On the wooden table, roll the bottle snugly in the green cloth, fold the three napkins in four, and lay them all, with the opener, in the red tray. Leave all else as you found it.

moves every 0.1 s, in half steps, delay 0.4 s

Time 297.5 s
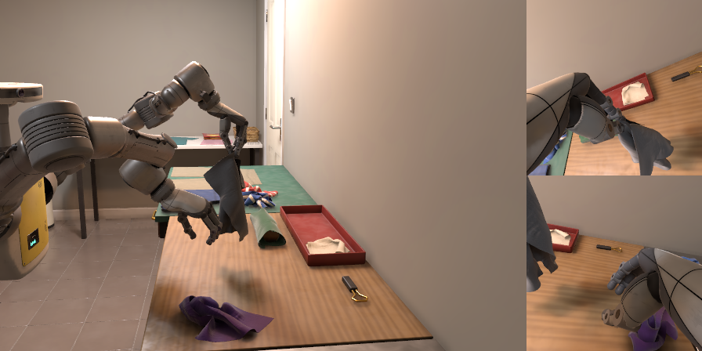C512 R460600547514593535597494477034t514526634i525576635m507576635r488577631e409526456 L478555592500600500410500456000t518456634i526445636m507450633r489449631e407529653

R497462505516522494500 L505500495500476498500t503471486e499476456
R496464509516522494500 L507498496500474498500t503471486
R497466512516524492500 L509500496500476500500t503471486e505490454
R499466514515524489500 L509502496500476500500t503471486e500484451
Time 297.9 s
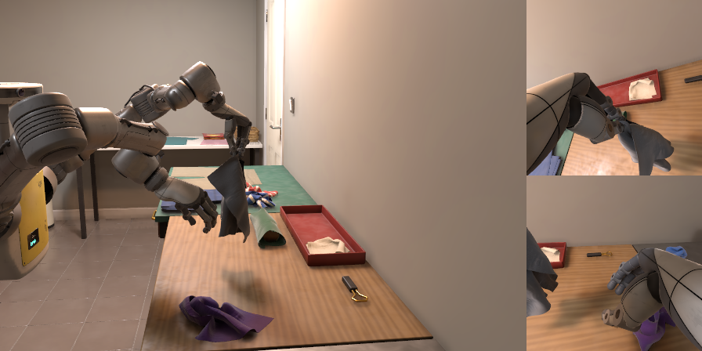C512 R459591547524587543591496459034t514526634i525576635m507576635r488577631e407523456 L481556591499600500420499440000t518456634i526445636m507450633r489449631e406523645

R498466518513524489500 L507500496500476498500t503471486e504490451
R499466520513524489500 L507500496500476498500t503471486e506496452
R502468523516524487500 L507500496500476500500t503471486e503496447
R504470524514524487500 L507502496500476500500t503471486e501494445
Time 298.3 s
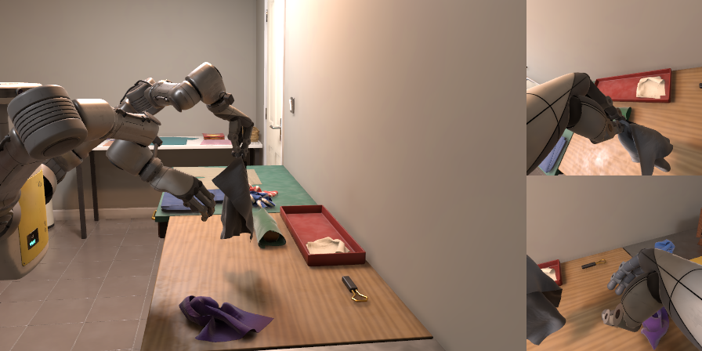C512 R460583549536579549582497443034t514526634i525576635m507576635r488577631e407520458 L483556589500600500433500426000t518456634i526445636m507451633r489449631e405519637

R504474524514522487500 L507500496500476500500t503471486e500496444
R504476526511520488500 L507498498500478498500t503471486
R504478526509518488500 L505500497500482498500t503471486
R506480524509518488500 L504502499500484500500t503471486e508516461
